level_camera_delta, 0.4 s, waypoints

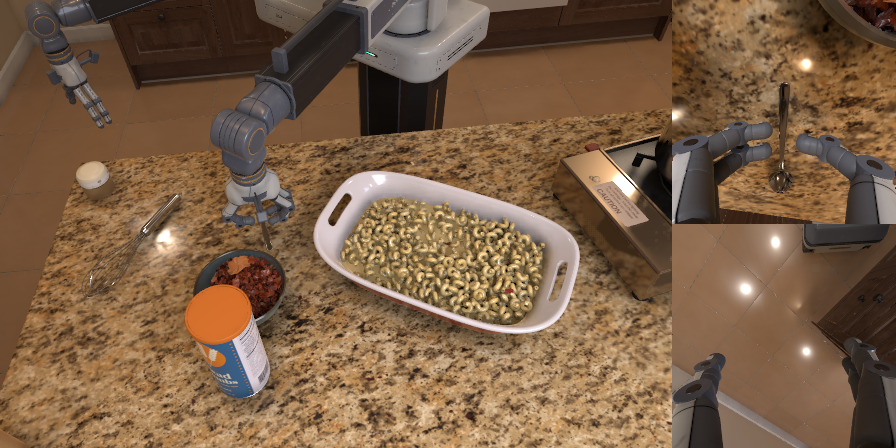R -684 817 1126, 0 100 0, 75 0 -66, 126, tips 0 -75 146, 12 74 147, -12 74 147. L -188 769 680, -3 99 14, -97 1 -26, 22, tips 0 20 129, 12 -19 130, -12 -19 130. Camera 1712, -5 76 65, 100 6 0

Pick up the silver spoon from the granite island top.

R500500500 L504536498500498500501t500500500i500499502m500500500
